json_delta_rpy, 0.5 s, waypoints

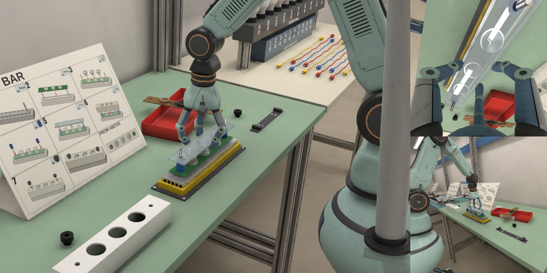R 391 41 80, 0 0 -100, 100 -1 0, 56, tips 0 -40 147, 29 18 146, -28 18 146. Base. Camera -145 1024 647, 42 -79 -45, -87 -49 5

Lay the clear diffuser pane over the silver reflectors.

{"arm": {"position": {"x": 0.1, "y": 0.0, "z": -0.2}, "grip": 0.54, "thumb": {"thumb_x": 0.0, "thumb_y": -6.6, "thumb_z": -1.0}, "index": {"index_x": 10.3, "index_y": 4.7, "index_z": 0.0}, "middle": {"middle_x": -11.4, "middle_y": 4.8, "middle_z": 0.0}}, "base": {"forward": -0.1, "left": -0.2, "turn_left": 0.0}}
